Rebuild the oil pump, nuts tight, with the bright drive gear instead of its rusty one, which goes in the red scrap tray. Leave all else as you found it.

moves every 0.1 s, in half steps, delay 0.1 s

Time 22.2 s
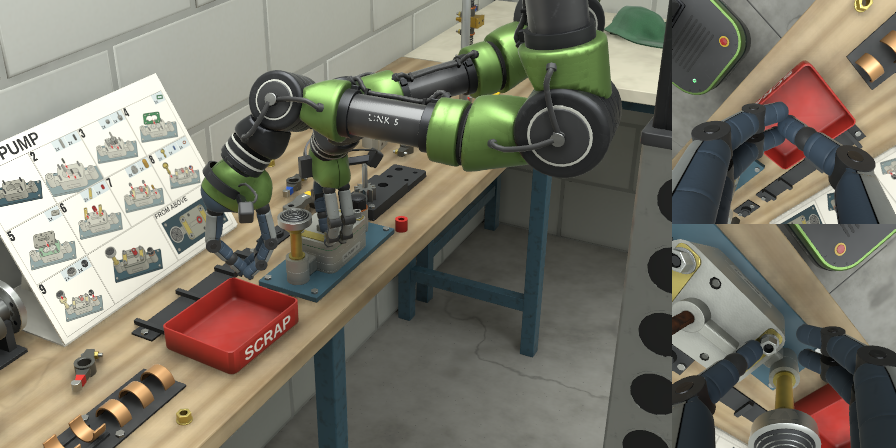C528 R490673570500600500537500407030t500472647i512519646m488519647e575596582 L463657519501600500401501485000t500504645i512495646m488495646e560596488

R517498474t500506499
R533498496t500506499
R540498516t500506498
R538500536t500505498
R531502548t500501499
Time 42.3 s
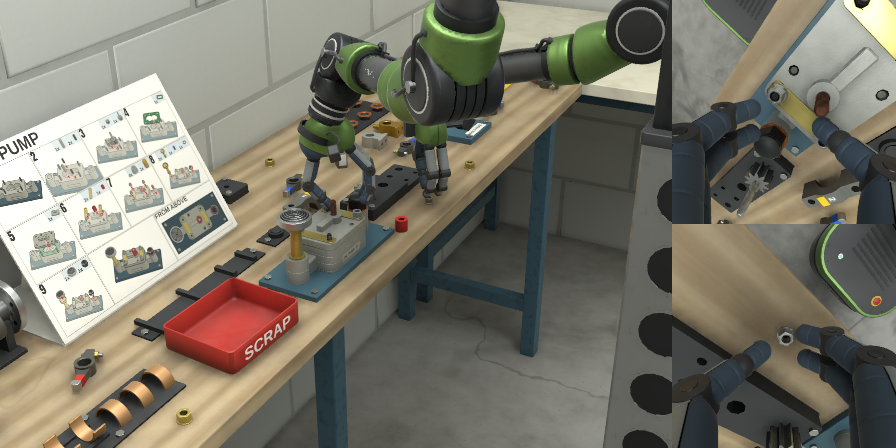C528 R536686638501600496530496405020t500481645i512518647m488518646e609598583 L499672599526597501404526493039t500529646i512473647m488473647e531595521

L477498542
L466498537
L464500514t500506501
L471502493t500509502
L487502470t500507502
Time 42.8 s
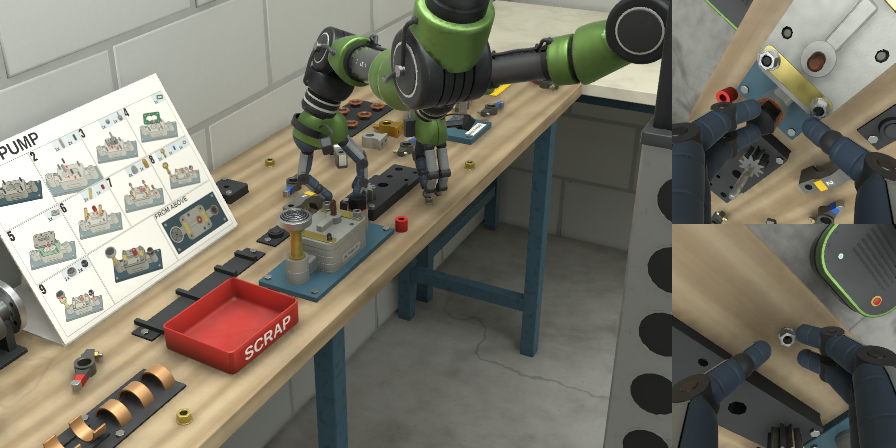C528 R536687639501600496530496405020t500481645i512518647m488518646e609598584 L494672605526597501404526493035t500525645i512473647m488473647e528592527

L505500456t500507502
L521498456
L532498463
L534498486t500497500
L529498507t500495499
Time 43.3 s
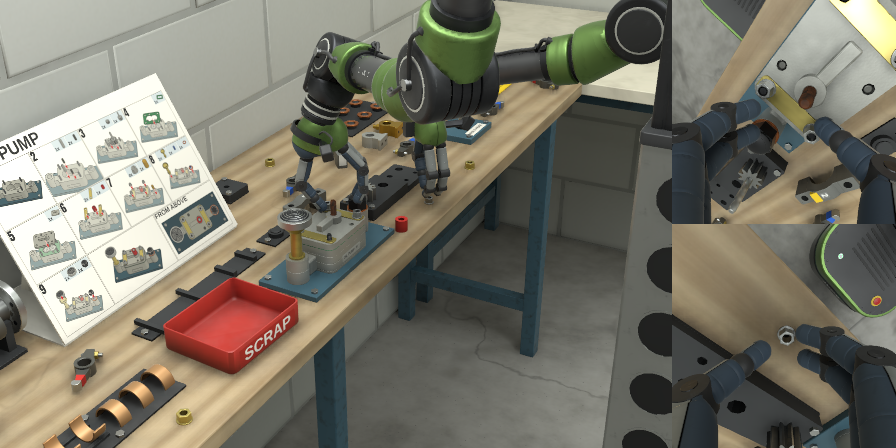C528 R536686638501600496530496405020t500481645i512518647m488518646e610598583 L497672598526597502404526493043t500533647i512473647m488473647e531595520

L513500528
L496498540t500496499
L479498544
L471498541
L475500525t500506501
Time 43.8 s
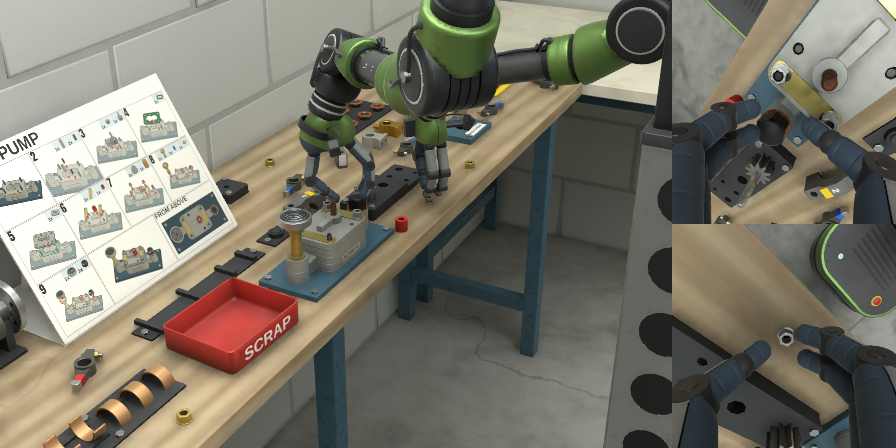C528 R536686638501600496530496405020t500481645i512518647m488518646e609598584 L498672604526597502404526493032t500522644i512473647m488473647e530593525

L483502512t500508502
hold
Lt500501500
hold
L502498498
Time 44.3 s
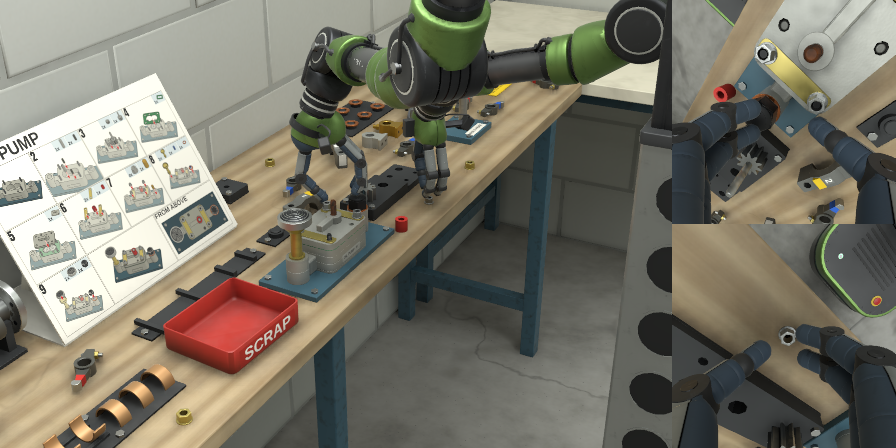C528 R536686639501600496530496405020t500481645i512518647m488518646e610598583 L495672606526597502404526493039t500529646i512473647m488473647e528592528

hold
hold
L493500489
L488500477
L494500463
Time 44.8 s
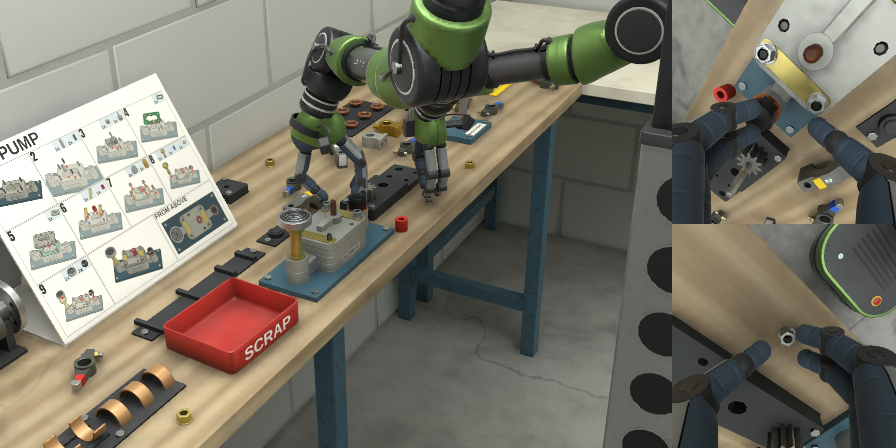C528 R536687639501600496530496405020t500481645i512518647m488518646e609598583 L494672605526597502404526493039t500529645i512473647m488473647e528592528

L507498454
L521498456t500499500
L532502461
L536502480t500495500
L532500503t500494499
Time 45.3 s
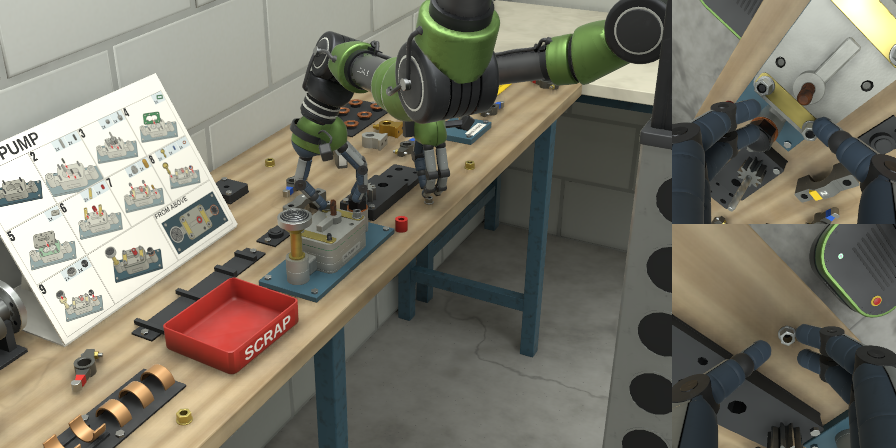C528 R535687638501600496530496405020t500481645i512518647m488518646e610598583 L497672598526597502404526493041t500531646i512473647m488473647e531595520

L517500526t500494499
L498498540t500498500
L478500540
L466500533t500503501
L465500510t500506501
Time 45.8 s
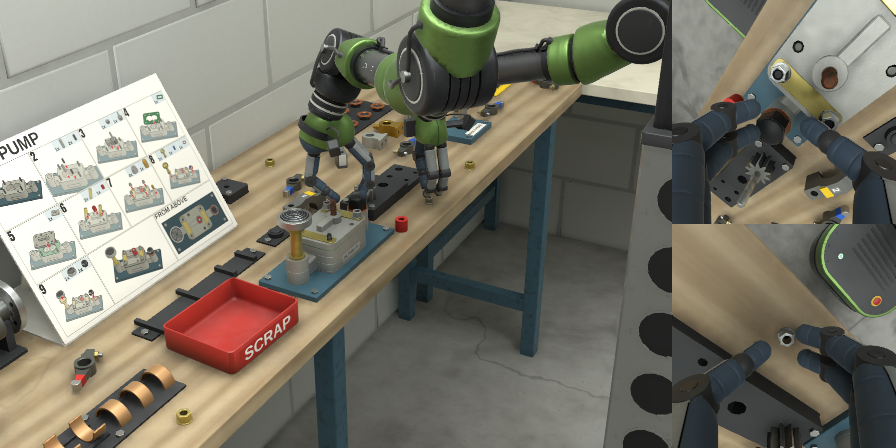C528 R536687639501600496530496405020t500481645i512518647m488518646e609598584 L497672604526597502404526493030t500520644i512473647m488473647e529593526

L471498491t500509502
L487498468t500510502
L507498458t500507501
L523500456
L532500465
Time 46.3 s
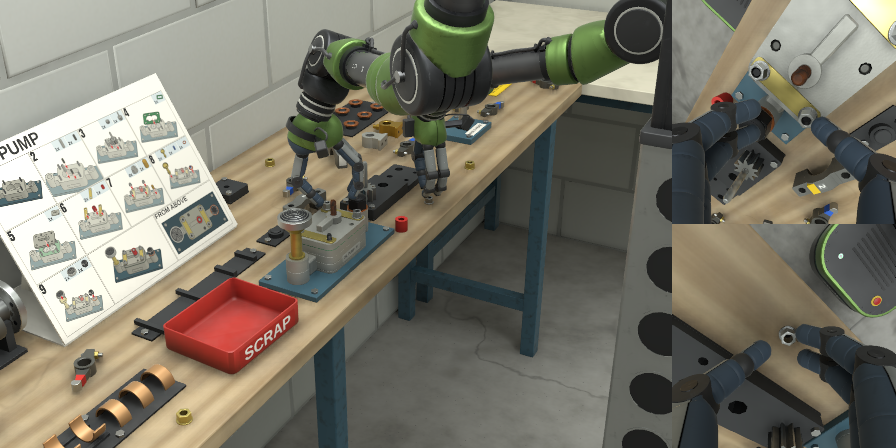C528 R535687639501600496530496405020t500481645i512518647m488518646e610598583 L494672601526597502404526493044t500534646i512473647m488473647e529594523

L534500484t500497499
L528498505t500496499
L513498526t500495499
L496498540t500495500
L479498544t500497500
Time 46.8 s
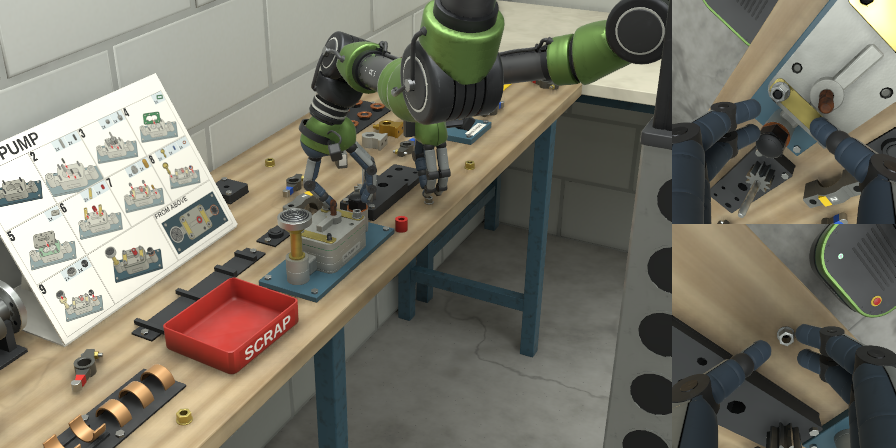C528 R536686638501600496530496405020t500481645i512518647m488518646e609598584 L499672600526597501404526492036t500526645i512473647m488473647e531594522

L466498538
L464500516t500506501
L468500495t500509502
L485498470t500509502
L505500456t500507502
